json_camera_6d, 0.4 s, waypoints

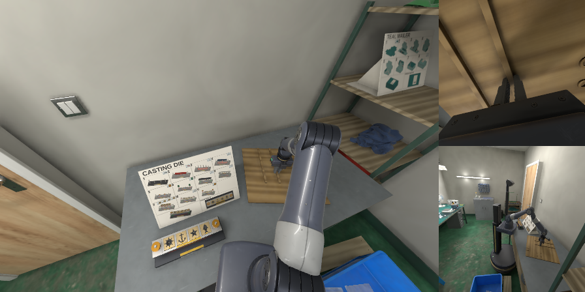R 352 154 897, 0 72 69, 100 1 -1, 12. Base. Head 9 45. Camera 765, 0 -71 -71
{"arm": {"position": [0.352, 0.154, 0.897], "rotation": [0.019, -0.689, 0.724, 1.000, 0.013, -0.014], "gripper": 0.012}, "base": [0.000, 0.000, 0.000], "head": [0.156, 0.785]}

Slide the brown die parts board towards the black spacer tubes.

{"arm": {"position": [0.338, 0.127, 0.922], "rotation": [0.010, -0.696, 0.718, 1.000, 0.007, -0.007], "gripper": 0.000}, "base": [0.000, 0.000, 0.000], "head": [0.157, 0.785]}
